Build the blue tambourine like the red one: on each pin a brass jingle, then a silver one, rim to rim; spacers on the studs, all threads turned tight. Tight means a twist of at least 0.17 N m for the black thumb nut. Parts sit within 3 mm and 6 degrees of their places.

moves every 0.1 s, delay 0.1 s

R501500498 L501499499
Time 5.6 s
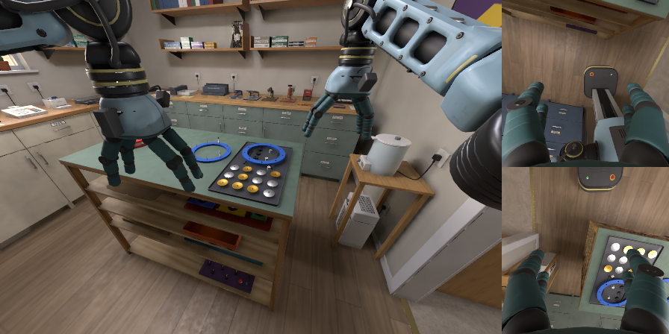C533 R551537348500600500401500513112t519434631i519566631m481566631r481434631e562518281 L458543312500600500599500487112t519566631i519434631m481434631r481566631e400508266 E507533

R501497498e499499501 L501497499
R501491498e499492501 L501491499e501491501
R500482498e499483501 L500482498e501482501
R500473498e494478502 L500472498e501475501
R500465498e489474502 L500465498e502470500
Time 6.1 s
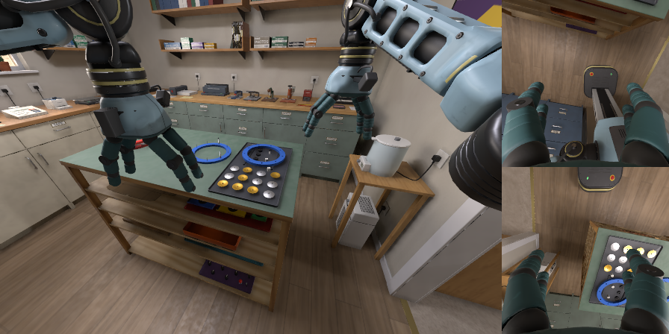C533 R551536348500600500401500513112t519434631i519566631m481566631r481434631e562517281 L458543312500600500599500487112t519566631i519434631m481434631r481566631e400507266 E507533

R501464498e490472502 L501463498e503468501
R500466498e494470501 L501466499e502468501
R501468498e499470501 L501468499e501468501
R501472498e505470501 L501472499e500470501
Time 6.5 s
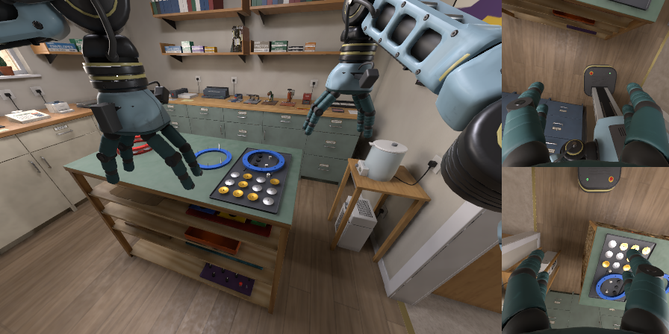C533 R551535348500600500401500513112t519434631i519566631m481566631r481434631e559518282 L458542312500600500599500487112t519566631i519434631m481434631r481566631e401508266 E507533

R501480498e510474499 L500479499e499476501
hold
hold
hold
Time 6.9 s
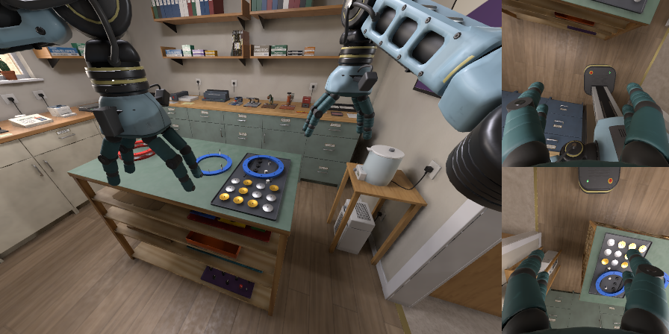C533 R551537348500600500401500513112t519434631i519566631m481566631r481434631e562518281 L458543312500600500599500487112t519566631i519434631m481434631r481566631e400508266 E507533

L501499499
hold
hold
B501501500
B503505499
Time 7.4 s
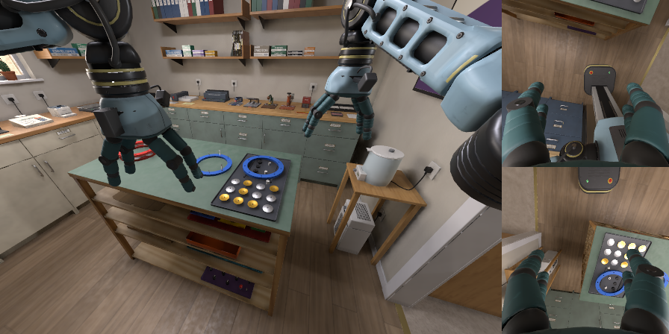C533 R551537348500600500401500513112t519434631i519566631m481566631r481434631e562518281 L458543312500600500599500487112t519566631i519434631m481434631r481566631e400508266 E507533

B507512498
B511519497
B516526497
B519532496
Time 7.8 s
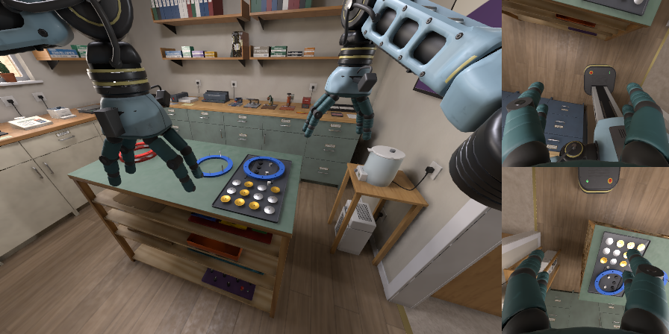C533 R550537348500600500401500513112t519434631i519566631m481566631r481434631e560518283 L458543312500600500599500487112t519566631i519434631m481434631r481566631e398508268 E507533

B523539495
B526544494
B529548494
B532552493
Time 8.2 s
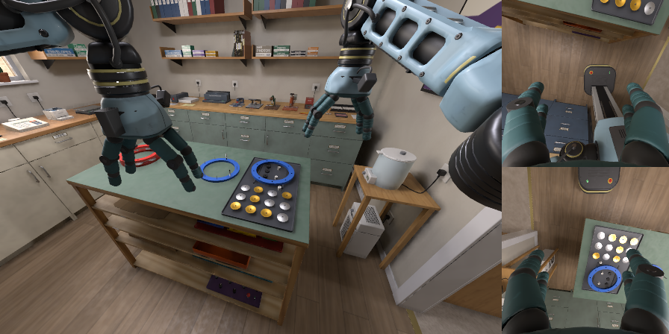C533 R550537348500600500401500513112t519434631i519566631m481566631r481434631e561518282 L458543312500600500599500487112t519566631i519434631m481434631r481566631e400508266 E507533

B534556492
B536560492
B537562492
B538563492
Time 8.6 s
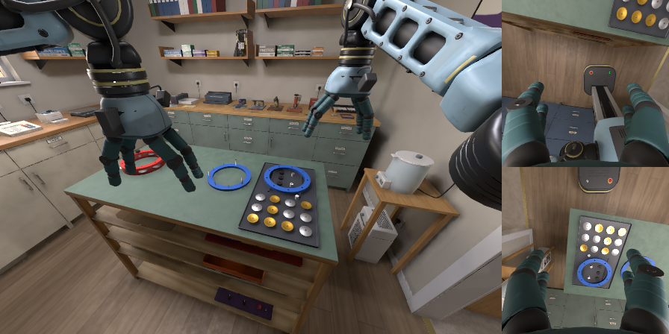C533 R551537348500600500401500513112t519434631i519566631m481566631r481434631e561518282 L458543312500600500599500487112t519566631i519434631m481434631r481566631e400508266 E507533

B538564491
B539564491
B538563492
B537561492
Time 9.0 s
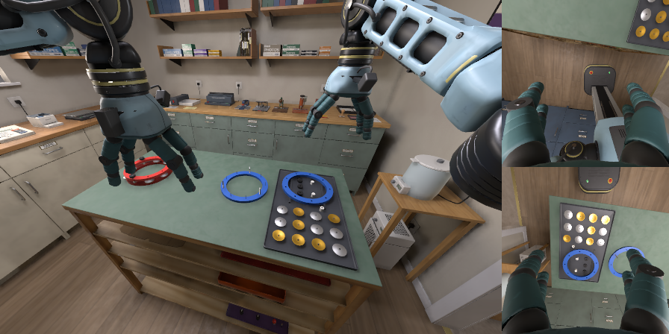C533 R551537348500600500401500513112t519434631i519566631m481566631r481434631e559518284 L458543312500600500599500487112t519566631i519434631m481434631r481566631e398508269 E507533

B536560492
B535557492
B532553493
B529548494
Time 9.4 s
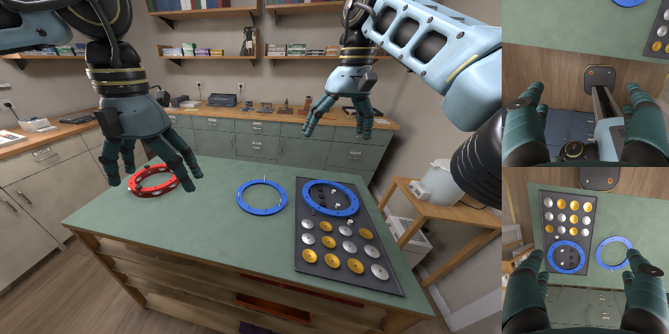C533 R551537348500600500401500513112t519434631i519566631m481566631r481434631e562517281 L458543312500600500599500487112t519566631i519434631m481434631r481566631e401508266 E507533

B526544494
B523539495
B520533495
B516526497
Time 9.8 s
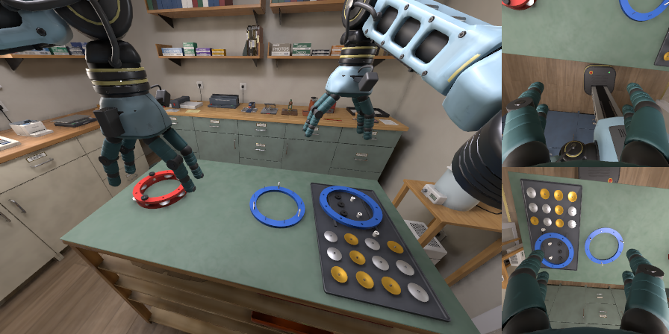C533 R551537348500600500401500513112t519434631i519566631m481566631r481434631e562517282 L459543311500600500599500487112t519566631i519434631m481434631r481566631e400508267 E507533

B512519497
B508513498
hold
hold
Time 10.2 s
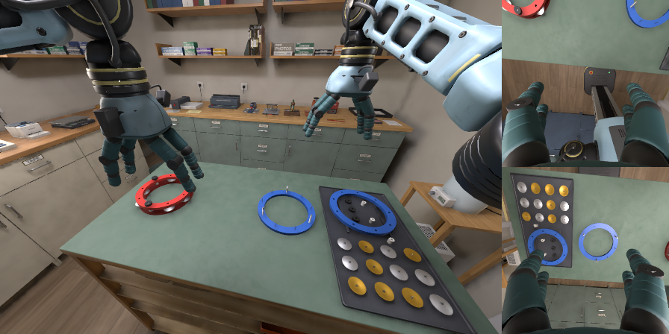C533 R551537348500600500401500513112t519434631i519566631m481566631r481434631e563517280 L459543311500600500599500487112t519566631i519434631m481434631r481566631e401508265 E507533

hold
hold
hold
hold
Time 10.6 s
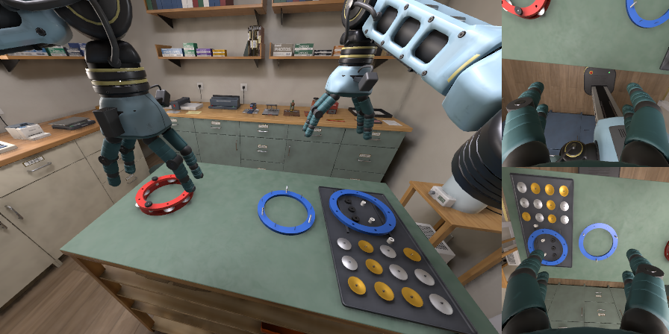C533 R551536348500600500401500513112t519434631i519566631m481566631r481434631e562517282 L458543312500600500599500487112t519566631i519434631m481434631r481566631e400508266 E507533

R500500499
hold
hold
hold
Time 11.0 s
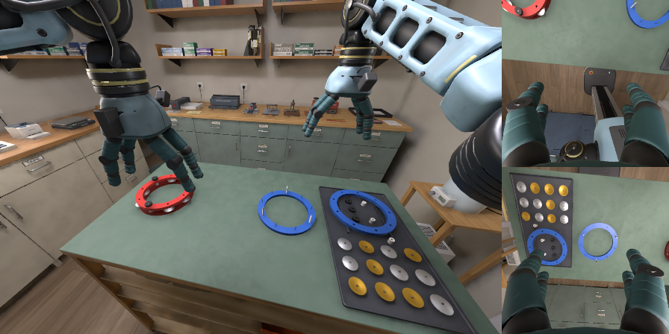C533 R551537348500600500401500513112t519434631i519566631m481566631r481434631e562518281 L458543312500600500599500487112t519566631i519434631m481434631r481566631e400508266 E507533

hold
E499500
E486507
E458521
E424538
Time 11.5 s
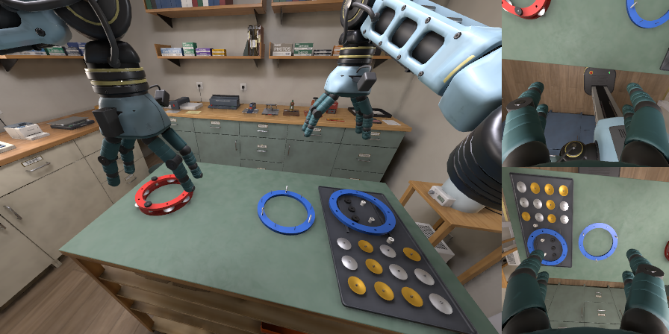C533 R549537349500600500401500512112t519434631i519566631m481566631r481434631e561518282 L458543311500600500599500488112t519566631i519434631m481434631r481566631e400508265 E506533

E399550
E392553
E407546
E439530
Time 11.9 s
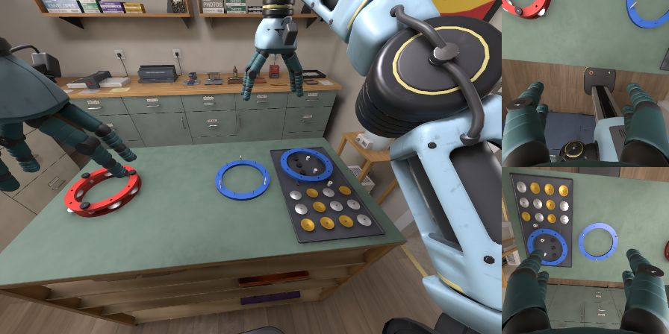C545 R498533361500600500404500471112t519434631i519566631m481566631r481434631e535514304 L428539290500600500596500529112t519566631i519434631m481434631r481566631e394504225 E483545

hold
hold
hold
hold
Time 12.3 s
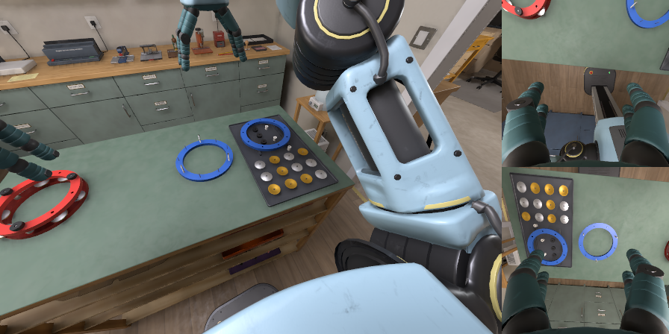C549 R478531360500600500410500457112t519434631i519566631m481566631r481434631e524512310 L420538280500600500590500543112t519566631i519434631m481434631r481566631e396503210 E474549

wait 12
L499499498500499500500
L494498497501496500500
L486496494502492501500e499501490
L476494491504487501500e500502482
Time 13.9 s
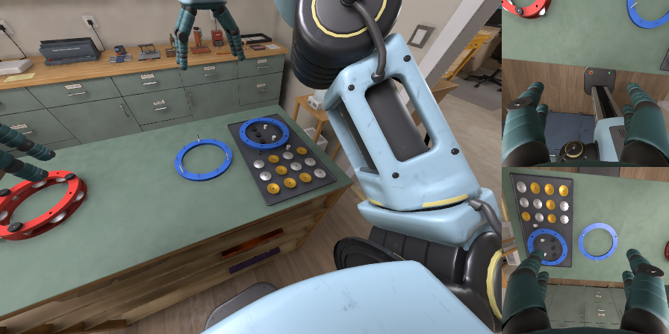C549 R478531360500600500410500457112t519434631i519566631m481566631r481434631e523512310 L419538279500600500590500544112t519566631i519434631m481434631r481566631e396503209 E474549

L466493486505482501500e500504475
L457492480506477500500e499507468
L450493474507472499500e498511463
L445495468508468498500e497516458
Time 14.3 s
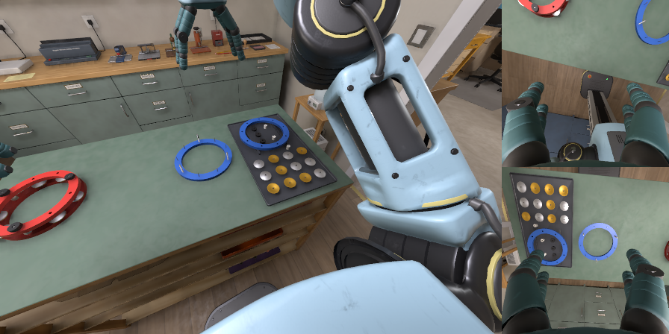C549 R478531360500600500410500456112t519434631i519566631m481566631r481434631e523512310 L408535275500600506579497562112t519566631i519434631m481434631r481566631e395505199 E474549

L441499463509466496500e496522455
L440505459509464493500e494529455
L441514458509464490500e493535456
L445523459508464487500e491542460
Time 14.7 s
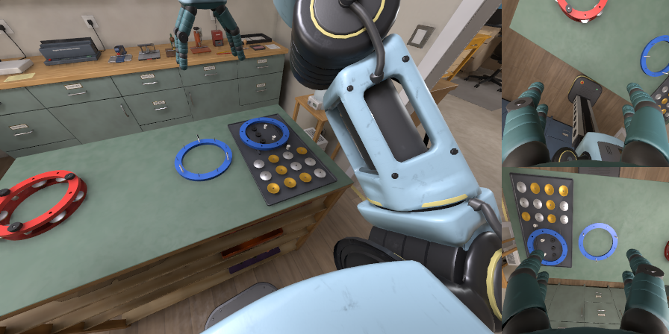C549 R478531360500600500410500457112t519434631i519566631m481566631r481434631e523512310 L392535266501599514555487582112t519566631i519434631m481434631r481566631e394511188 E474549

L451533464507466484500e489548467
L459541472505470482500e487552475
L469549483503474481500e485554485
L479553496501478481500e482554496
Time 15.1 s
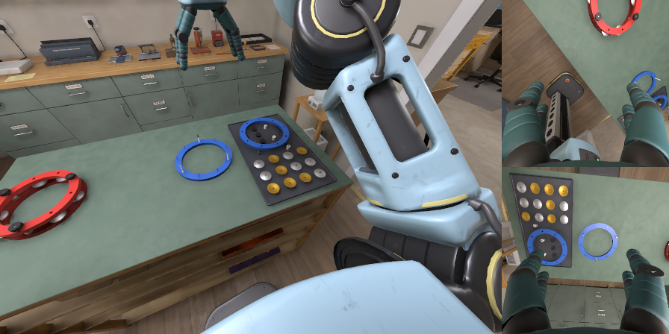C549 R478531360500600500410500457112t519434631i519566631m481566631r481434631e523512311 L374545254512596526514472595112t519566631i519434631m481434631r481566631e390530175 E474549

L490554509499482482500e480552507
L501552521496487484500e477548519
L510548531494491487500e476540529
L516541538492495491500e478531535
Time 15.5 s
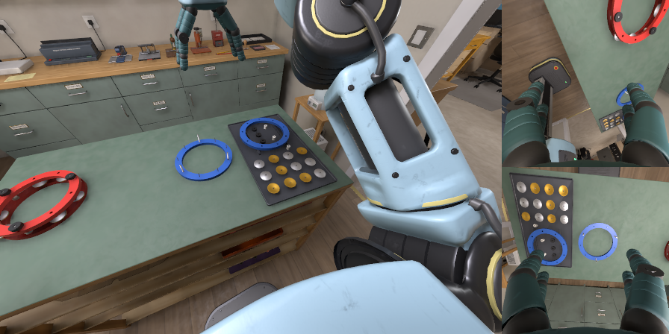C549 R478531360500600500410500457112t519434631i519566631m481566631r481434631e524512311 L370562257526592529490472596112t519566631i519434631m481434631r481566631e384545179 E474549

L520533541490497496500e480522542
Re501500501 L522526541489498500500e482511543
L523520538488498504500e487503543
Re499502501 L521513535488498508500e489492541
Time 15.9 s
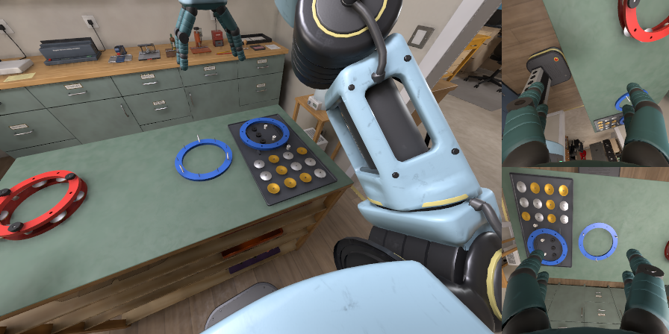C549 R478531360500600500410500457112t519434631i519566631m481566631r481434631e524512310 L375572267531593522485482597112t519566631i519434631m481434631r481566631e379550188 E474549

L517509530488497511500e493484537
L512504524489497513500e495481534
L507501518490496514500e498478527
L504499513492496514500e500477522
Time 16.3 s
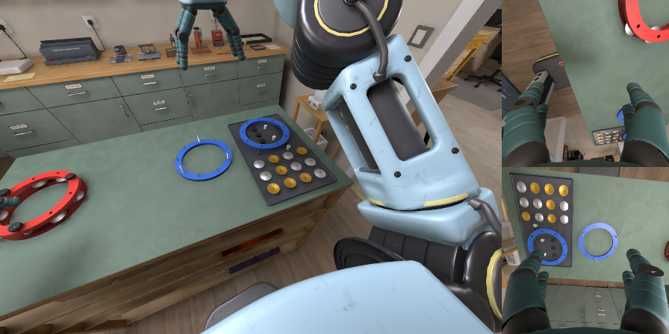C549 R478531360500600500410500457112t519434631i519566631m481566631r481434631e524512310 L380576277521597510484493598112t519566631i519434631m481434631r481566631e376547199 E474549

L501497509493495514500e501479518
L499496506495496512500e502481514
L498496504496496510500e502485511
L498497502497497507500e502488507
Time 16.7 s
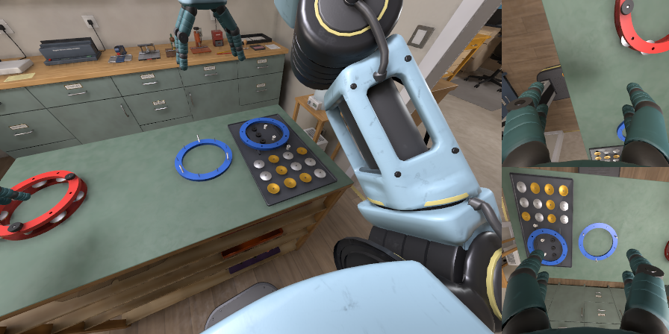C549 R478531360500600500410500457112t519434631i519566631m481566631r481434631e524512310 L380576281505600502479499598112t519566631i519434631m481434631r481566631e376540206 E474549

hold
hold
hold
L502498499500500501500
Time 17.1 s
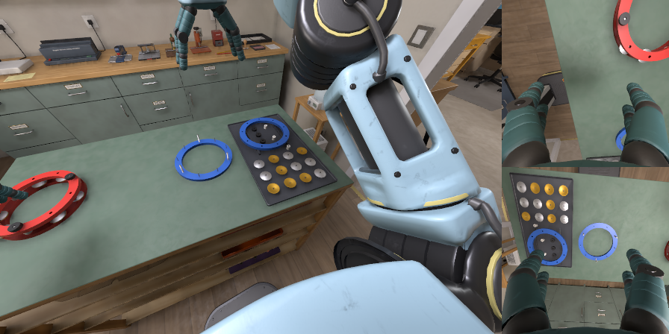C549 R478531360500600500410500457112t519434631i519566631m481566631r481434631e524512310 L380576282501600500477500597112t519566631i519434631m481434631r481566631e377538207 E474549

hold
hold
hold
hold
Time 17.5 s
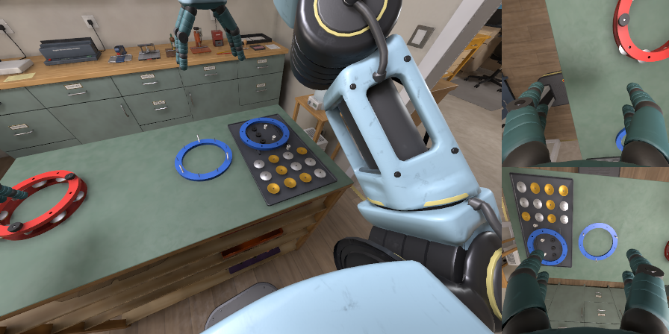C549 R478531360500600500410500457112t519434631i519566631m481566631r481434631e524512310 L380575282500600500477500597112t519566631i519434631m481434631r481566631e377538207 E474549

hold
L503499499
hold
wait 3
R501510497500492500500t500511500i500490500m500490500r500510500
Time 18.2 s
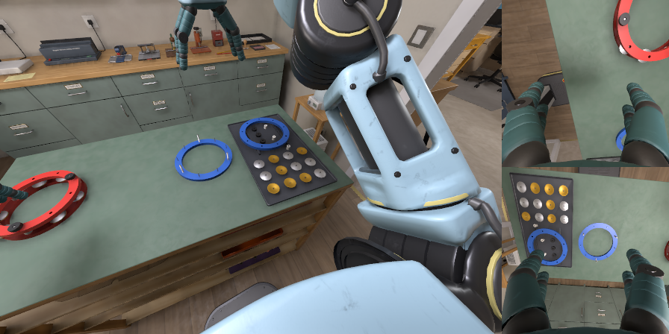C549 R478531360500600500410500457112t519434631i519566631m481566631r481434631e524512310 L380575281500600500477500597112t519566631i519434631m481434631r481566631e377538207 E474549

R500521495500482500500t500512500i500488500m500488500r500512500
R498537493500469500500t500511500i500489500m500489500r500511500
R497548491500459501500t500510499i500490499m500490499r500510499e536501515
R495556490500453501500t500511499i500489500m500489500r500511500e531508516
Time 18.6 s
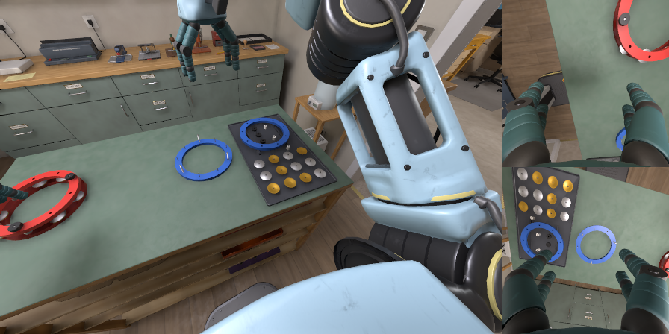C549 R477538359501600500420501439092t519446631i519554632m481554632r481446632e530512313 L380575281500600500477500597112t519566631i519434631m481434631r481566631e377538207 E474549

R494560489500450501500t500511495i500489497m500489497r500511497e525512516
R493561488499448500500t500513487i500489490m500489490r500512490
R494561489500448500500t500506491i500486485m500486485r500514485
R494561489499448500500t500505492i500495491m500495491r500505491
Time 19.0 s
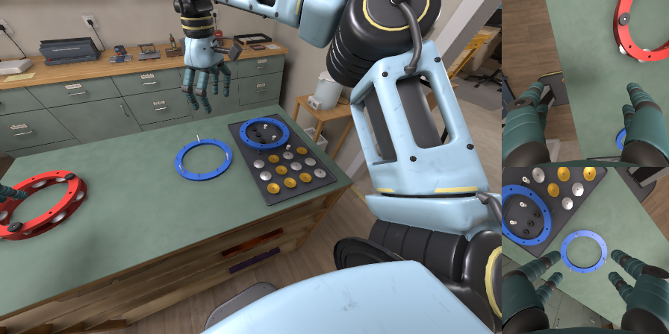C549 R474557356501600500463500407063t519462624i519541627m481541627r481459627e539514317 L380575281500600500477500597112t519566631i519434631m481434631r481566631e377538207 E474549

R494561489500448501500t500505494i500495493m500495493r500505493
R494561489500448501500t500503499i500497500m500497500r500502500
R494561489500448501500t500511497i500482495m500482495r500517495
R494561489500448500500t500503499i500494499m500494499r500505499
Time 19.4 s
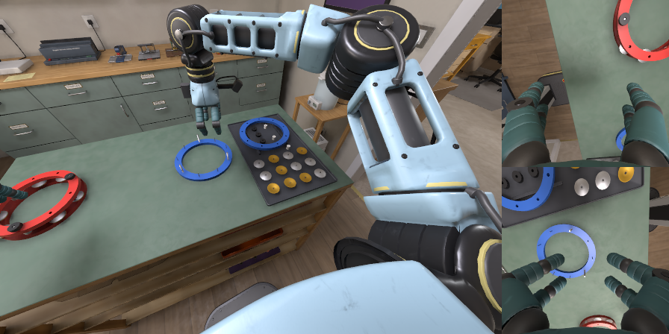C549 R472576353500600500518500402051t519466618i519534619m481534619r481466619e542521322 L380575281500600500477500597112t519566631i519434631m481434631r481566631e377538207 E474549

R494559490500449500500t500510495i500486494m500486494r500514494
R495549491500457500500t500499499i500502499m500502499r500499499
R496537493500468501500t500496500i500507499m500507499r500494499
R498521495500481501500
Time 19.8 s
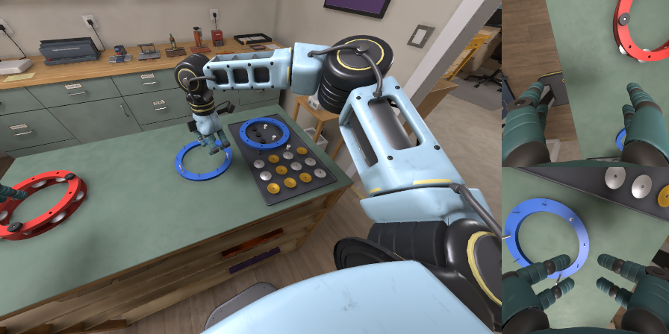C549 R470594350501600500565500424034t519473615i519524615m481524615r481476615e542530326 L380575281500600500477500597112t519566631i519434631m481434631r481566631e377538207 E474549

R500510497
hold
R502501499500499500500
hold
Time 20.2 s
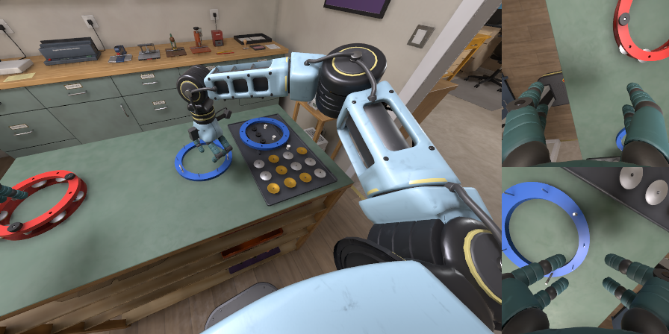C549 R469598350500600500574500432047t519468616i519532616m481532616r481469616e542533327 L380575281500600500477500597112t519566631i519434631m481434631r481566631e377538207 E474549

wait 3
R502499499
hold
hold
R504518503e497506502
R505538507e496515504
R506555510e495522505
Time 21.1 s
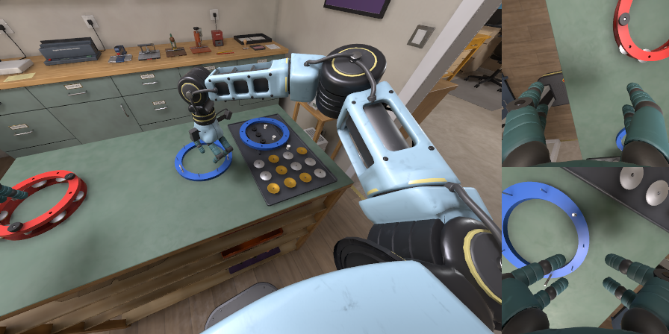C549 R470602350500600500574500432047t519468616i519532616m481532616r481468616e542534327 L380575281500600500477500597112t519566631i519434631m481434631r481566631e377538207 E474549

R506559510
R506552509
R505540506
R504524503
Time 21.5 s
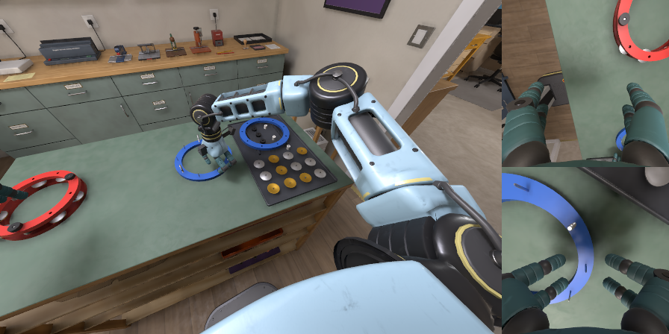C549 R471619353500600500574499432047t519468616i519532616m481532616r481468616e540541328 L380575281500600500477500597112t519566631i519434631m481434631r481566631e377538207 E474549

R503512501
hold
hold
hold
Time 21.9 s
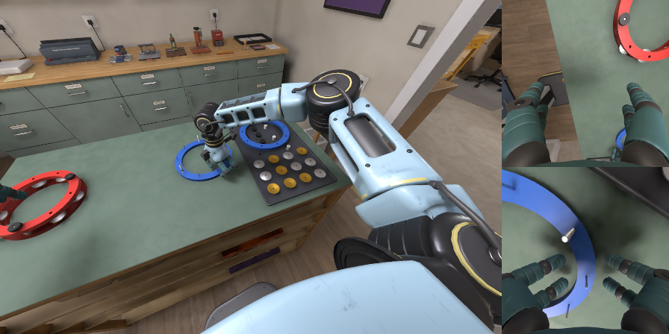C549 R471622354500600500574500432047t519468616i519532616m481532616r481468616e540543329 L380575281500600500477500597112t519566631i519434631m481434631r481566631e377538207 E474549

hold
R501501500
R501503499
R501505499
R501507499
R502507499
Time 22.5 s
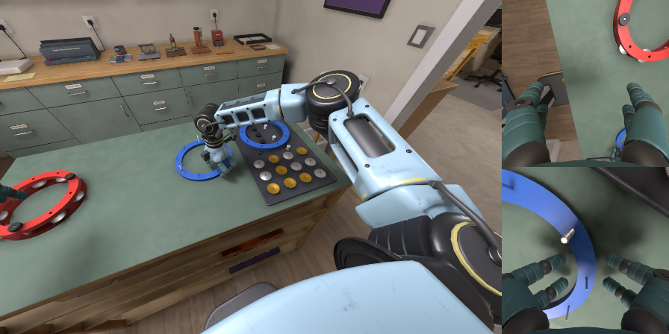C549 R471623354500600500574500432047t519468616i519532616m481532616r481468616e540544329 L380575281500600500477500597112t519566631i519434631m481434631r481566631e377538207 E474549

R502508499
R501507499
R501507500
R501499499r500499500
